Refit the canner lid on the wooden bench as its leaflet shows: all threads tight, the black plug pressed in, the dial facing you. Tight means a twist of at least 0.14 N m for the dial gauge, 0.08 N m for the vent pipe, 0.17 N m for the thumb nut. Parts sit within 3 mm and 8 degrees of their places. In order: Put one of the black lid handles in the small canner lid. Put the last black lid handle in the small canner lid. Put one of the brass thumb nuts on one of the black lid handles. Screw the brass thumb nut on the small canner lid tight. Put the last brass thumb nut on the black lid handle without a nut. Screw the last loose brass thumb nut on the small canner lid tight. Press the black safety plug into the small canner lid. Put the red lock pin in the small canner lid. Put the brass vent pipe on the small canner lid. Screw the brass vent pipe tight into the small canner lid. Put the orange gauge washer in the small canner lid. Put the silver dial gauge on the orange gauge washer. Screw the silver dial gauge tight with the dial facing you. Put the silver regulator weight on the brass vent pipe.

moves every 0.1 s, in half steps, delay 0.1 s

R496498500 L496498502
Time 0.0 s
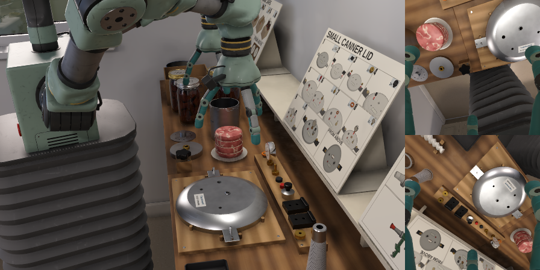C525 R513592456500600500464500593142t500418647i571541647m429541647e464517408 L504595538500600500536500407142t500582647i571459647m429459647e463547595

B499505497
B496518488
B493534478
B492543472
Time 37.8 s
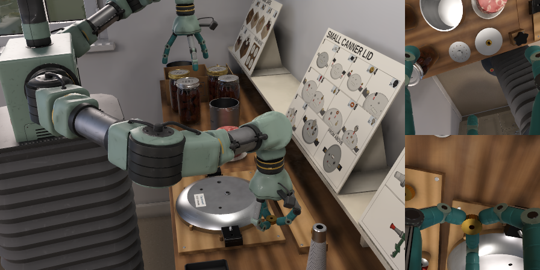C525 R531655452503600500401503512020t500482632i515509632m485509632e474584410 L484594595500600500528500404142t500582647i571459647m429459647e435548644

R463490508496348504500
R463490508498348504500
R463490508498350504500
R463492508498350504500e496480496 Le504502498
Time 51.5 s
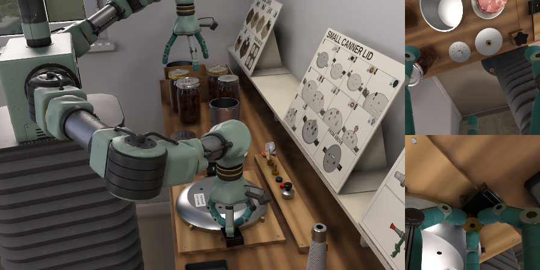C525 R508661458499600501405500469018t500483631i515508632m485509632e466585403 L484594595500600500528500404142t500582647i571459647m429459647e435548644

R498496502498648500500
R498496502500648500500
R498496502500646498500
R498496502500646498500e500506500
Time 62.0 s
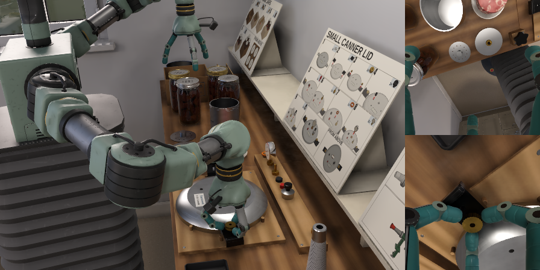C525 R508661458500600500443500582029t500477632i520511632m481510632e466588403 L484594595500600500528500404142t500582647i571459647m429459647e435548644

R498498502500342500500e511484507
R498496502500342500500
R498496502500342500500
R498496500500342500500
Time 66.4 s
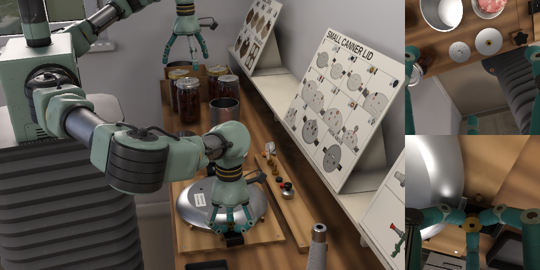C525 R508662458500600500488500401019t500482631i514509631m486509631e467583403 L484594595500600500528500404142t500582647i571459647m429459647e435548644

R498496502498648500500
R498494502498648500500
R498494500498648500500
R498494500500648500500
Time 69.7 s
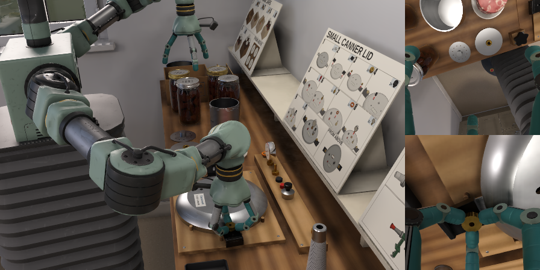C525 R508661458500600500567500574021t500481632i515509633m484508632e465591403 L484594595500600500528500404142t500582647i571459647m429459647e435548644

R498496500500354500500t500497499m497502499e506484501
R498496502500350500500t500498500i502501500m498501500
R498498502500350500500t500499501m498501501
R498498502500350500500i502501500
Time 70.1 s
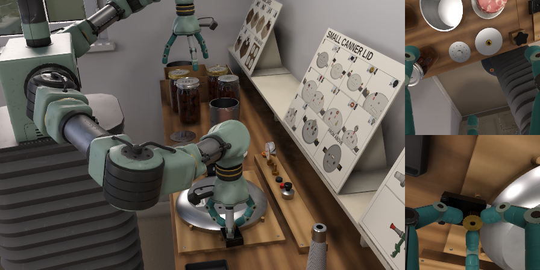C525 R508661458500600501498499600027t500477631i518510632m482510631e465589403 L484594595500600500528500404142t500582647i571459647m429459647e435548644

R498496500500350500500m499501501
R496496500500350500500i501501501
R496496500500348500500m499501501
R496498500500348498500e506486503
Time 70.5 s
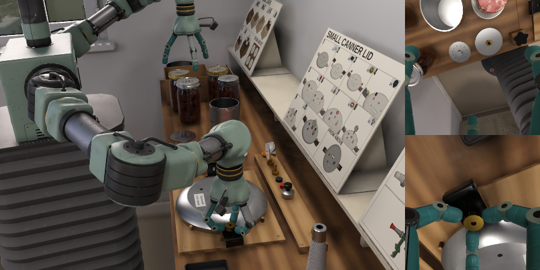C525 R508661458499600501424499565029t500477632i520511632m481511632e466588403 L484594595500600500528500404142t500582647i571459647m429459647e435548644

R496498502500348498500
R498496502500350498500t500499501
R498496502500350500500
R498496502500350500500
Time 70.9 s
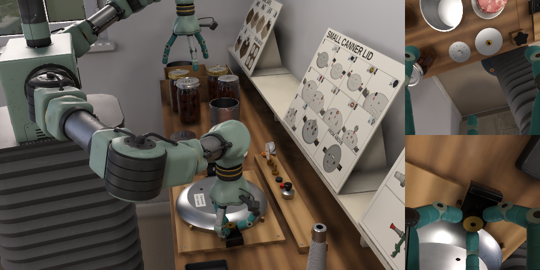C525 R508661458500600500401500487031t500477632i520512633m480511633e466585403 L484594595500600500528500404142t500582647i571459647m429459647e435548644

R498496500500350500500
R498496500500350500500e509484505
R496496500500348500500
R498496502500348500500
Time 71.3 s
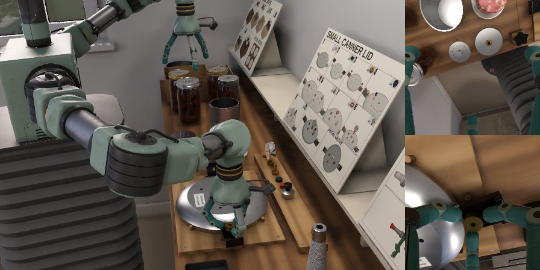C525 R508661458500600500444500417031t500476633i520512633m480511633e467584403 L484594595500600500528500404142t500582647i571459647m429459647e435548644

R496496502500348500500
R498496502500350500500
R496496500500350500500
R498496500500350500500
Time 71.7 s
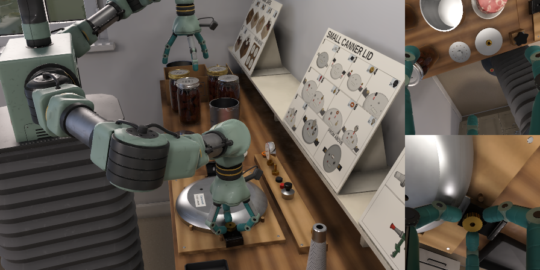C525 R508661458500600500525500403031t500476633i520512633m480511633e468582404 L484594595500600500528500404142t500582647i571459647m429459647e435548644

R498496500500350500500e509486505
R498498502500350500500
R498496502500356500500
R496498502500396500500
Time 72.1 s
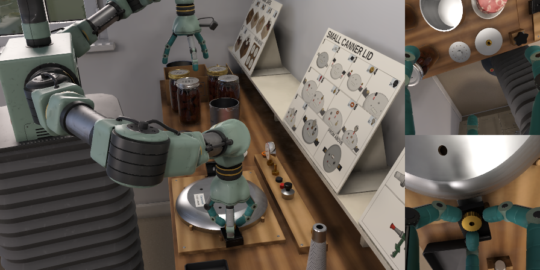C525 R508661458500600500588500453031t500476633i520512633m480511633e468580404 L484594595500600500528500404142t500582647i571459647m429459647e435548644

R498496500500442500500
hold
hold
hold
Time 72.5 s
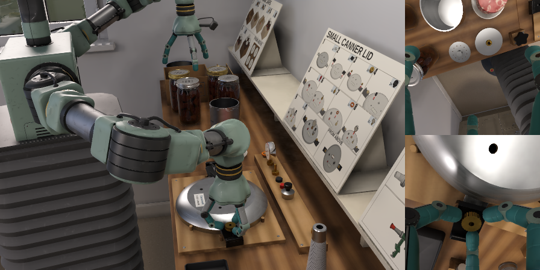C525 R508661458500600500600500498031t500476633i520512633m480511633e468579404 L484594595500600500528500404142t500582647i571459647m429459647e435548644

hold
hold
hold
R496500502
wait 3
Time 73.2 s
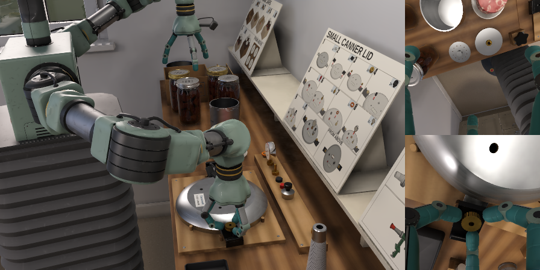C525 R508661458500600500600500497031t500476633i520512633m480511633e468579404 L484594595500600500528500404142t500582647i571459647m429459647e435548644

hold
Rt500505500i495497500m505497500
hold
Rt500505500
Rt500504500i495497500m500500499
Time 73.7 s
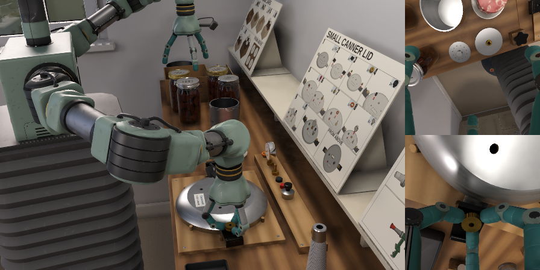C525 R508661458500600500600500497023t500480633i516509633m483510633e468579404 L484594595500600500528500404142t500582647i571459647m429459647e435548644

Rt500499500i495497500m500500499
Rt500501498i497498498m504497497
Rt500506496i492495494m511494494
Rt500510494i488493490m515491491
R496496500500522500500t500510494
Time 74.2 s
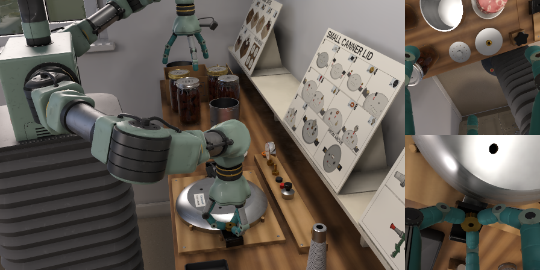C525 R508661458500600500600500498019t500481632i514508632m485509632e468579404 L484594595500600500528500404142t500582647i571459647m429459647e435548644

R496496500500562500500m512492492
R496496500500602500500
R496496502500626500500
R496496502500634500500e504506502
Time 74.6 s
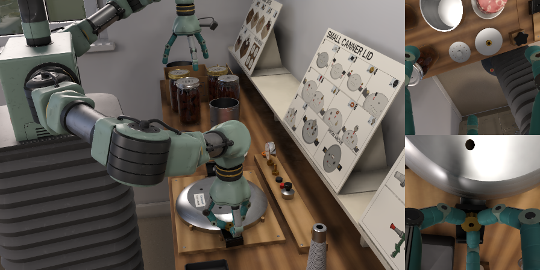C525 R508661458500600500593500464018t500482632i514508632m486509632e468580404 L484594595500600500528500404142t500582647i571459647m429459647e435548644

R496496502500636498500t500510494i487492490m513490491
R496496502500636498500t500511493i485491488m514489489
R496496502500636500500t500512492i484490486m516488487
R496496504500636500500
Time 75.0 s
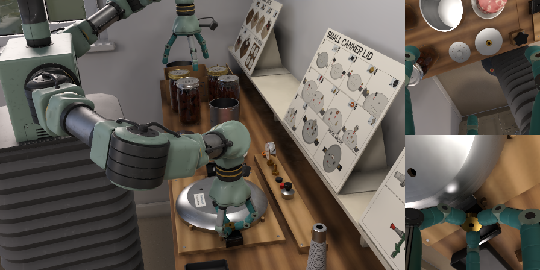C525 R508661457500600500543500410018t500482632i513508632m486509632e468581404 L484594595500600500528500404142t500582647i571459647m429459647e435548644

R498494504500636500500
R498494504498636500500i484490487
R498494504500636500500
R498496502500636500500
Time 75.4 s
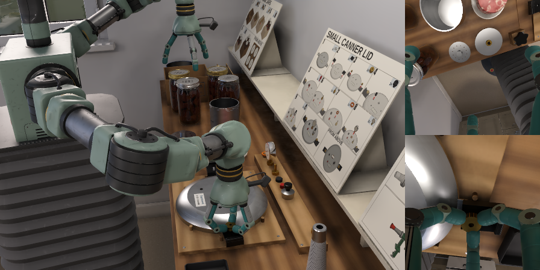C525 R508661457499600500469500405017t500482632i513508631m486509632e467583403 L484594595500600500528500404142t500582647i571459647m429459647e435548644

R498496502500636498500e502504502
R498496502498636498500
R498494502498636500500
R498496502500636500500m515487487
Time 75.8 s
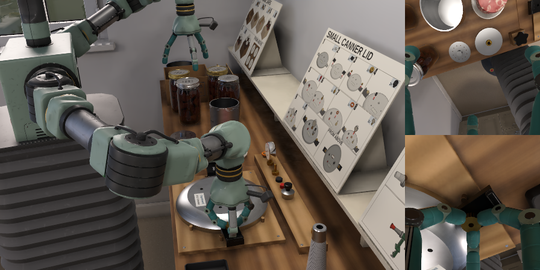C525 R508662458500600500412500453017t500482632i513508631m486509632e467584403 L484594595500600500528500404142t500582647i571459647m429459647e435548644

R500496500500636500500
R500496500500626500500
R500496500500606500500
R500496500500586500500
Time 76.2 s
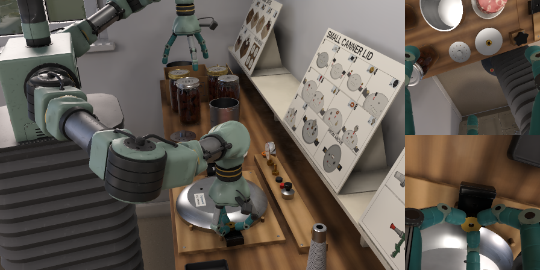C525 R508662458499600501403499524018t500482632i513507631m486510632e466586403 L484594595500600500528500404142t500582647i571459647m429459647e435548644

R500496500498574500500
R500496498498570500500m513485488
R500496498498570500500
R500496498500562500500
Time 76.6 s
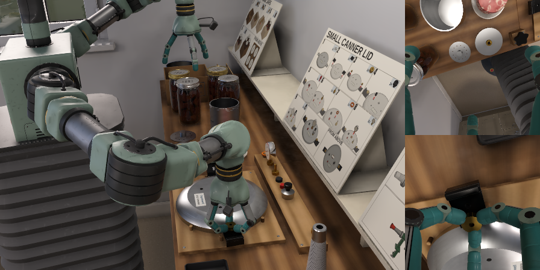C525 R508662458500600500421500561018t500482632i515506632m488511632e466588403 L484594595500600500528500404142t500582647i571459647m429459647e435548644

R500496498500548500500
R498496498500534500500i481494486m511483488
R498496498500528500500
R498496498500524500500
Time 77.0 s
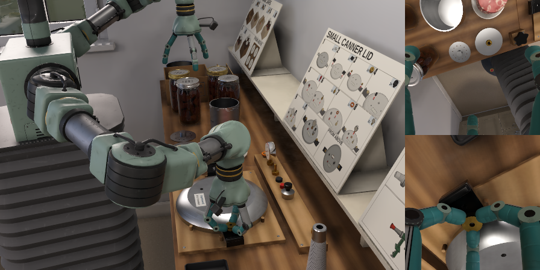C525 R508662458500600500440500580018t500482632i516504632m486507632e466589403 L484594595500600500528500404142t500582647i571459647m429459647e435548644

R498496498500524500500i480496486m514487488
R500496500500530500500
R500496500500544500500e507498505
R500494500500558500500
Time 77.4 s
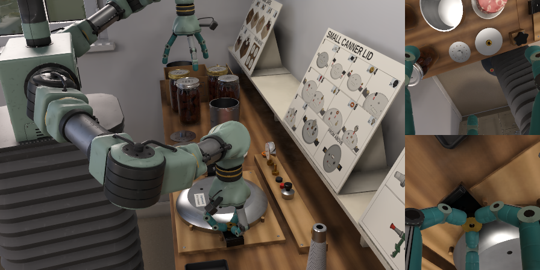C525 R508662458500600501452499588017t500483631i515503631m485508632e466589403 L484594595500600500528500404142t500582647i571459647m429459647e435548644

R498494500500566500500t500511493i479499486m513485487
R498494500500562500500
R498494500498548500500i478501486m512482487
R498494500498536500500
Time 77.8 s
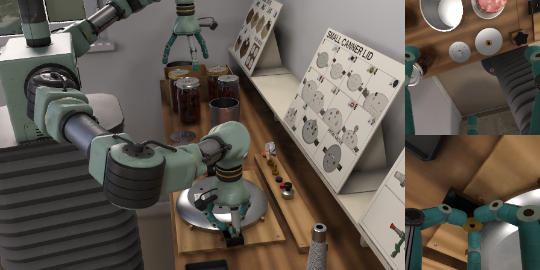C525 R508662458500600501484499599017t500484631i516501631m487511632e465589403 L484594595500600500528500404142t500582647i571459647m429459647e435548644

R498494500498528500500i478503487m511480487
R498494500500524500500
R498496502500494500500
Ri477504486
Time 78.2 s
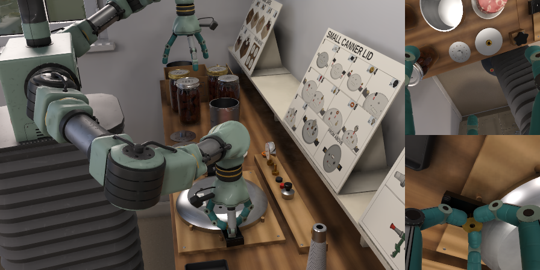C525 R508662458500600500498500600017t500484631i516501631m487511632e466589403 L484594595500600500528500404142t500582647i571459647m429459647e435548644

hold
R498496500i477505486m511479486
hold
Rt500506497i487500493m507488493
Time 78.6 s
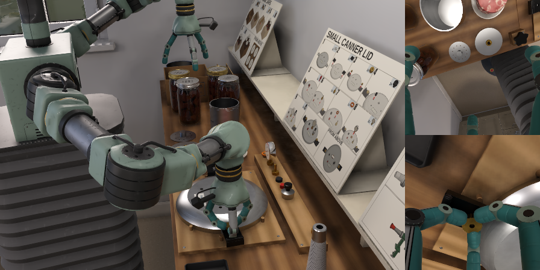C525 R508662458500600500491500600017t500484631i515503631m486510632e466589403 L484594595500600500528500404142t500582647i571459647m429459647e435548644

Rt500501500i499500500m502499500
R498494502t500499500i501500500m500501500
R498494502t500497500i502502500m498501500
R498486502t500496499i502503499m497500499
R498472502500500500500t500493500i505506500m494501500
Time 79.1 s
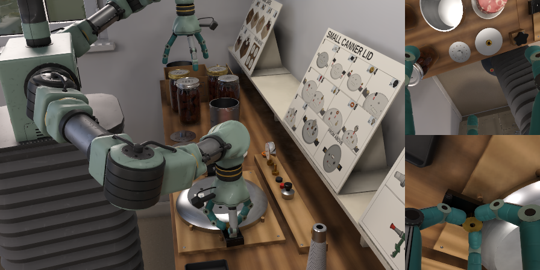C525 R508661458500600500491500600022t500482632i518502632m485513633e466589403 L484594595500600500528500404142t500582647i571459647m429459647e435548644

R512460499500496498500t500495500i506507500m494501500
R540458494499488494500t500497501i504508501
R577466490501480490500i501505501m498500500
R609478486500472486500i499503501
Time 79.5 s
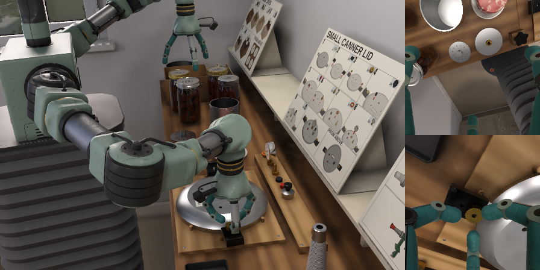C525 R510657457501600500490500599034t500476632i523510632m479513632e466588403 L484594595500600500528500404142t500582647i571459647m429459647e435548644

R629490484500468482500
R637498481498466480500
R633500481498466480500
R623500482496468482500
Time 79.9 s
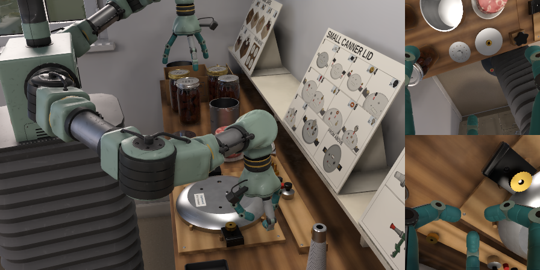C525 R530654455509600502473501596035t500475632i522513633m479513632e471588408 L484594595500600500528500404142t500582647i571459647m429459647e435548644

R603498487496474484500
R577498490497480488500
R550498495499486490500
R524498497
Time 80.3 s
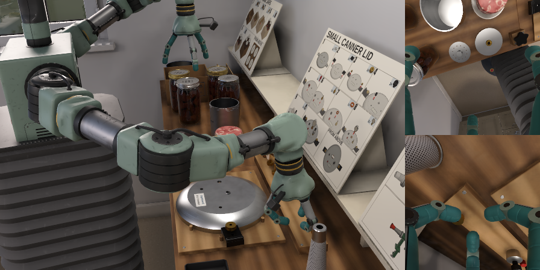C525 R548655452517599502459505591034t500475632i522513633m479513632e478589414 L484594595500600500528500404142t500582647i571459647m429459647e435548644

hold
hold
hold
R507504505
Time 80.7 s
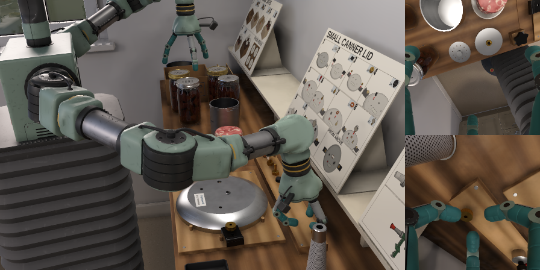C525 R552655452519598503456506589034t500475632i522513633m479513632e479589416 L484594595500600500528500404142t500582647i571459647m429459647e435548644

R517512510
R528524517498500500500
R532530519
R528534517
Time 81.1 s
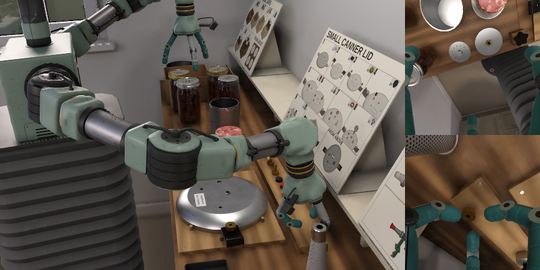C525 R555658453519598502456506589034t500475632i522513633m479513632e481590418 L484594595500600500528500404142t500582647i571459647m429459647e435548644

R521534512
R513528509
R507524505
hold
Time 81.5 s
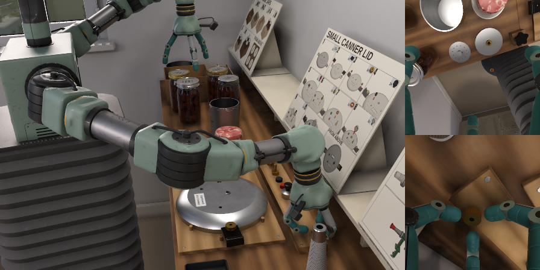C525 R559664455518598502456507589034t500475632i522513633m479513632e484593423 L484594595500600500528500404142t500582647i571459647m429459647e435548644

hold
R498500502
hold
hold
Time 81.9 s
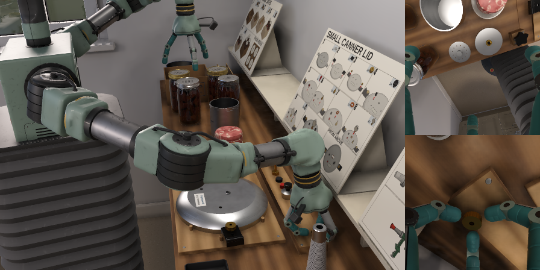C525 R559665455519598502456507589034t500475632i522513633m479513632e485595424 L484594595500600500528500404142t500582647i571459647m429459647e435548644

hold
Rt500505500i495497500m504497500
hold
Rm504497500
Rt500503500i495497499m504497500
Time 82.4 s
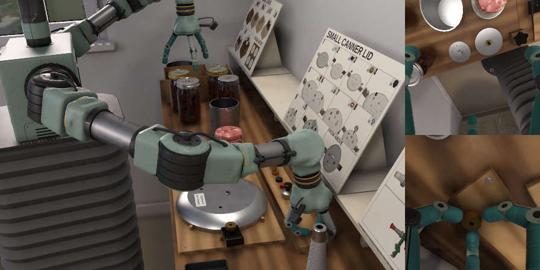C525 R559665455519598502456507589028t500479632i519511633m481511632e485595424 L484594595500600500528500404142t500582647i571459647m429459647e435548644

Rt500503500i495497500m504498500
Rt500503500m504498500
R494488501t500500499i498499499m502499499
R490476501t500502498i496498496m504497497
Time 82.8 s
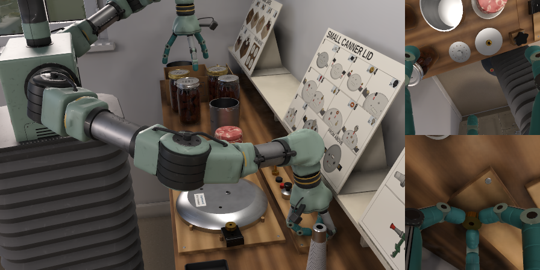C525 R559665455519598502456507589021t500481633i515509634m484509633e485595424 L484594595500600500528500404142t500582647i571459647m429459647e435548644

R478458500498496500500t500503497i494497495m506496495e492474485
R460436504498490500500e485464471
R445434516492464501500e485460471
R438446541482426502500i495497497e494464487
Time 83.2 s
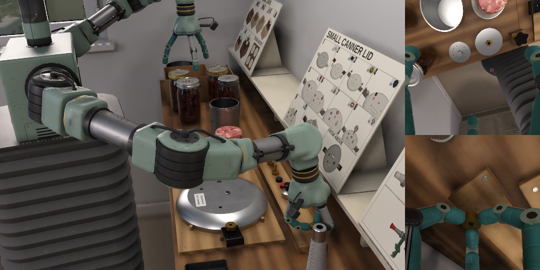C525 R557660455519598502454507589020t500481632i515508632m485508632e483591421 L484594595500600500528500404142t500582647i571459647m429459647e435548644

R438468561474390503500e506470503
R440484575470370505500m505497497e518472520
R442490581469362507500
R442490581471360507500
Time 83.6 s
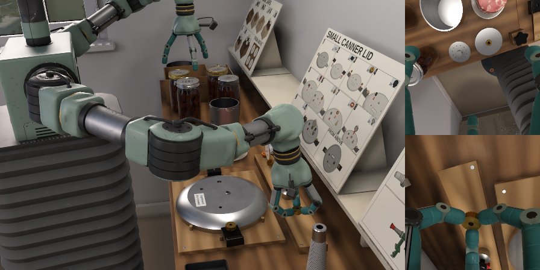C525 R547654463518598500418515555020t500481632i515508632m485508632e482586419 L484594595500600500528500404142t500582647i571459647m429459647e435548644

R444490581471358509500
R442492579473358509500
R442492579473358511500
R442492579475358513500
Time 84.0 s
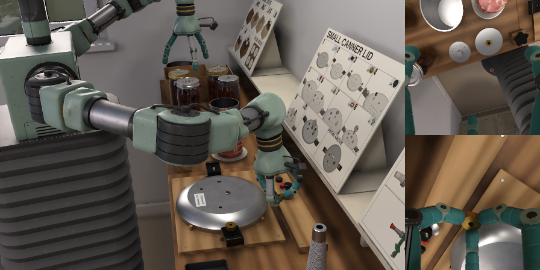C525 R538653476515599496404514478020t500481632i515508632m485508632e486581424 L484594595500600500528500404142t500582647i571459647m429459647e435547644

R442492581475358515500
R444492579475358515500
R442492579476358517500
R444492579478358517500
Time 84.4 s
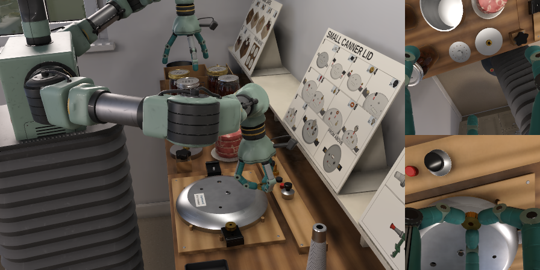C525 R529652488512599493449500414020t500481632i515508632m485508632e491577432 L484594595500600500528500404142t500582647i571459647m429459647e435547644

R442492579480358518500
R444492579480358520500
R444492579480358522500
R444492579480358522500
